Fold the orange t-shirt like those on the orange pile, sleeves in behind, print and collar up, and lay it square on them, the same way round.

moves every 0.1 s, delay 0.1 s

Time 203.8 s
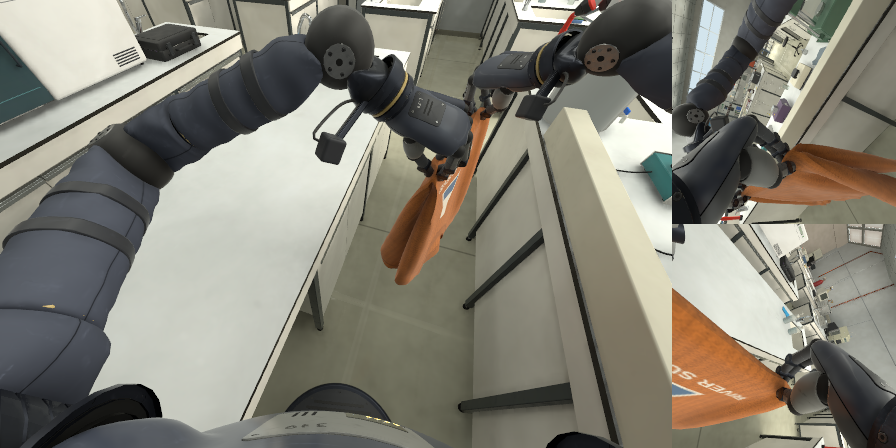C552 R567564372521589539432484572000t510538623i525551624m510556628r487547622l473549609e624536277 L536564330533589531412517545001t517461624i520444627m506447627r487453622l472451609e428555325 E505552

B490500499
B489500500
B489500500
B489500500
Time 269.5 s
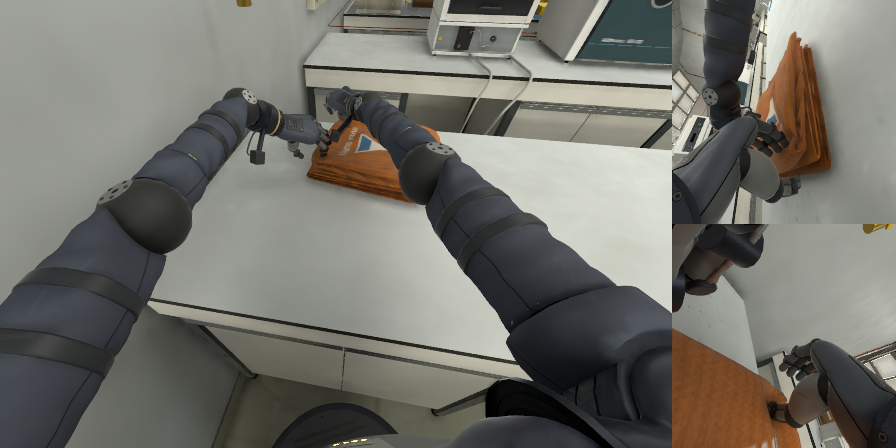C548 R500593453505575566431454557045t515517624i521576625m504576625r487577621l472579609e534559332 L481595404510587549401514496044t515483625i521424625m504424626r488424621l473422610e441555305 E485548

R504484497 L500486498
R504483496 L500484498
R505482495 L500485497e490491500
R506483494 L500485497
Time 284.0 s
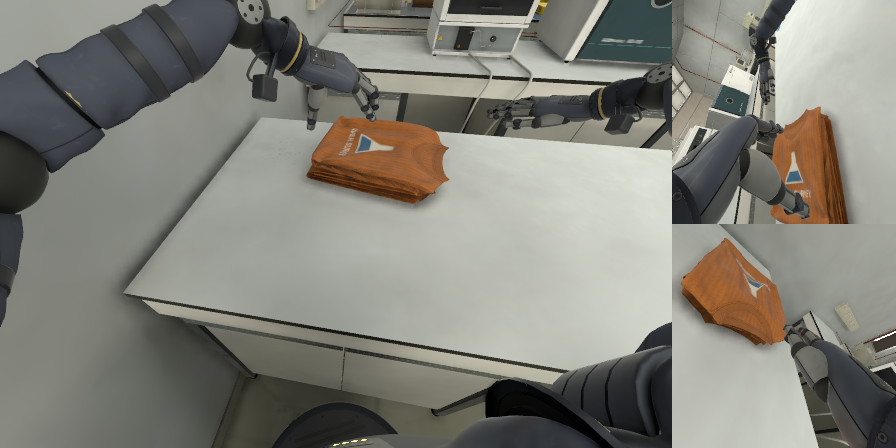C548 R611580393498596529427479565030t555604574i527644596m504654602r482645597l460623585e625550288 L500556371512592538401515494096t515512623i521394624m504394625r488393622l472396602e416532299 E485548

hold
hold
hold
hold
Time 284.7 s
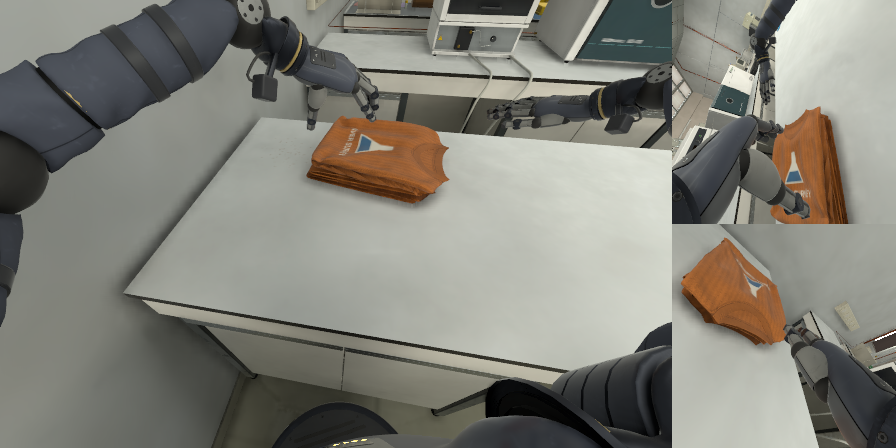C548 R611580393499596529427479565030t555604574i527644596m504654602r482645597l460623585e625550288 L500556371512592538401515494096t515512623i521394624m504394625r488393622l472396602e416532299 E485548

done
